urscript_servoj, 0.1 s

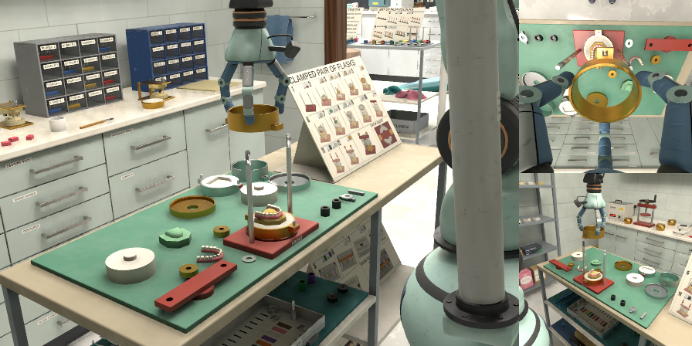R joints -4 0 109 0 63 -57, 390 31 272, 1 1 -100, 48 87 1, 89, tips 0 -54 147, 46 25 146, -45 25 146. Torso joints 290. Base. Camera -246 839 499, 58 -75 -32, -80 -60 -4
servoj([-0.0769, 0.0033, 1.9099, -0.0026, 1.0966, -0.9880])
rq_move(95)
set_thumb([0.000, -0.054, 0.147])
set_index([0.046, 0.025, 0.146])
set_middle([-0.045, 0.025, 0.146])
set_torso([0.290])
set_base([0.000, 0.000, 0.0000])

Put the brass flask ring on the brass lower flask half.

servoj([-0.0288, 0.0181, 2.0354, 0.0030, 0.9675, -1.0295])
rq_move(122)
set_thumb([0.000, -0.037, 0.145])
set_index([0.019, 0.012, 0.141])
set_middle([-0.018, 0.013, 0.140])
